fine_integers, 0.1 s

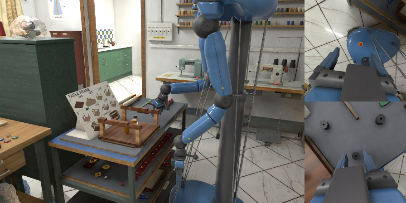R 364 -210 839, 32 -30 -90, -67 -74 0, 50. L 176 216 623, 0 0 -100, 0 -100 0, 94. Base. Camera 154 1357 1436, 14 -94 -30, -99 -15 0
36404,-20974,83916,27137,-10514,6286,4951,17572,21619,62294,31394,-34,58,9400,0,0,0

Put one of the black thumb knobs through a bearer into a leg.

36462,-20978,81906,27148,-10520,6289,4951,17576,21619,62290,31395,-34,52,9400,1,6,2
